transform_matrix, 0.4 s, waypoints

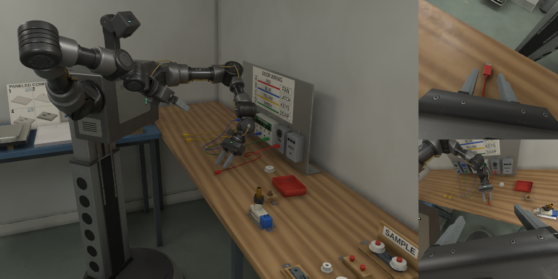R 375 -85 1209, 22 76 -61, 95 -31 -5, 110. L 428 212 859, -31 -64 -71, -90 44 0, 42. Base. Camera 1073 -1231 1568, -41 84 -35, 90 43 -2
right matrix: 0.224 0.949 0.221 0.375 0.566 -0.312 0.763 -0.085 0.793 -0.046 -0.607 1.209; gripper: 0.110
left matrix: -0.307 -0.900 -0.309 0.428 -0.636 0.436 -0.637 0.212 0.708 0.001 -0.706 0.859; gripper: 0.042
base: 0.000 0.000 0.000

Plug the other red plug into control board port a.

right matrix: 0.224 0.949 0.222 0.375 0.566 -0.312 0.763 -0.085 0.794 -0.045 -0.607 1.209
left matrix: -0.298 -0.906 -0.300 0.419 -0.640 0.423 -0.641 0.192 0.708 0.001 -0.706 0.837
